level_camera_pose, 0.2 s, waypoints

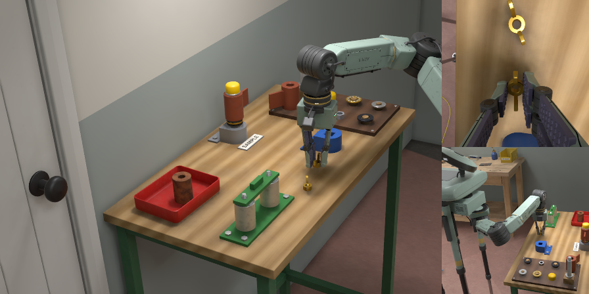R 177 826 1465, 0 100 0, -92 0 39, 19. Base. Camera 867, -3 47 88, 100 7 0
R544707616500600500408500539019 B500500500

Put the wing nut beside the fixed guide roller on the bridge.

R542705613500600500408500539000
